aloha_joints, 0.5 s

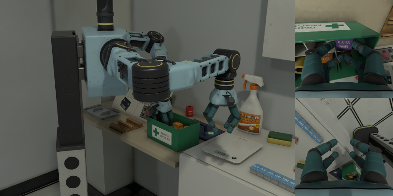R joints 73 89 -70 122 -89 92 43, 375 -371 252, 0 0 -100, -99 17 0, 29, tips 19 -23 131, 19 23 131, -19 23 131, -19 -23 131. L joints 86 27 -120 121 -112 80 -144, 317 117 79, 5 24 -97, -44 88 19, 33, tips 19 24 131, 19 -25 131, -19 -7 126, -19 7 126. Torso joints 772. Base. Camera -83 -1276 669, 22 93 -31, 97 -23 0
[1.499, 0.476, -2.086, 2.117, -1.948, 1.389, -2.518, 0.30, 0.019, 0.024, 0.131, 0.019, -0.025, 0.131, -0.019, -0.007, 0.126, -0.019, 0.007, 0.126, 1.277, 1.557, -1.229, 2.130, -1.554, 1.614, 0.743, 0.26, 0.019, -0.023, 0.131, 0.019, 0.023, 0.131, -0.019, 0.023, 0.131, -0.019, -0.023, 0.131, 0.772, 0.000, 0.000, 0.000]

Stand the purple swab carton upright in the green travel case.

[1.499, 0.476, -2.087, 2.115, -1.949, 1.386, -2.520, 0.34, 0.018, 0.028, 0.131, 0.019, -0.028, 0.131, -0.019, -0.009, 0.126, -0.019, 0.010, 0.126, 1.277, 1.555, -1.229, 2.128, -1.554, 1.616, 0.742, 0.26, 0.019, -0.023, 0.131, 0.019, 0.023, 0.131, -0.019, 0.023, 0.131, -0.019, -0.023, 0.131, 0.771, 0.000, 0.000, 0.000]
